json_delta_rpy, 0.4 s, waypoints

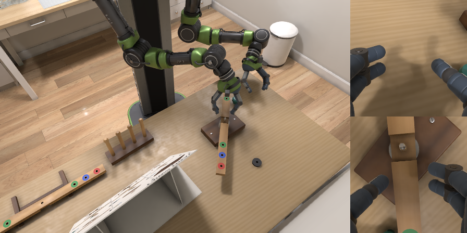R 508 166 87, 31 -18 -93, -49 -87 0, 47, tips 0 -33 145, 12 31 146, -12 32 146. L 425 376 61, 82 -9 -57, -10 -99 0, 55, tips 0 37 145, 12 -36 146, -12 -36 146. Base. Camera 1039 -211 874, -58 17 -80, 33 94 -4

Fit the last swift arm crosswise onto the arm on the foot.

{"right": {"position": {"x": 10.7, "y": -71.6, "z": 41.0}, "rotation": {"roll": -0.2, "pitch": -0.7, "yaw": -4.7}, "thumb": {"thumb_x": 0.0, "thumb_y": 0.1, "thumb_z": 0.0}, "index": {"index_x": 0.0, "index_y": 0.1, "index_z": -0.1}, "middle": {"middle_x": 0.0, "middle_y": 0.1, "middle_z": -0.1}}, "left": {"position": {"x": -0.1, "y": 0.0, "z": 0.0}, "rotation": {"roll": 0.1, "pitch": 0.0, "yaw": 0.0}, "thumb": {"thumb_x": 0.0, "thumb_y": 0.0, "thumb_z": -0.3}, "index": {"index_x": 0.0, "index_y": 0.3, "index_z": 0.9}, "middle": {"middle_x": 0.0, "middle_y": 0.3, "middle_z": 0.9}}, "base": {"forward": 0.0, "left": -0.1, "turn_left": 0.0}}
